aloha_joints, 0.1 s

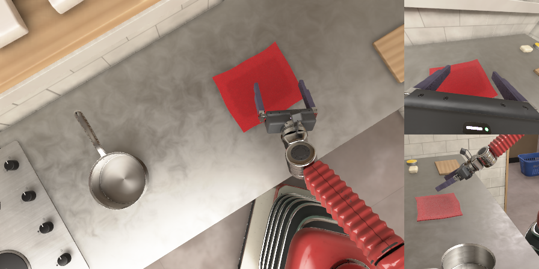R joints -45 19 109 -92 23 -72, 598 430 121, 80 25 -55, 30 -95 0, 128. Camera 322 609 1049, 8 2 -100, 23 -97 0
[-0.788, 0.328, 1.894, -1.600, 0.397, -1.256, 1.00]

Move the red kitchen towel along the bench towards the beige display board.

done
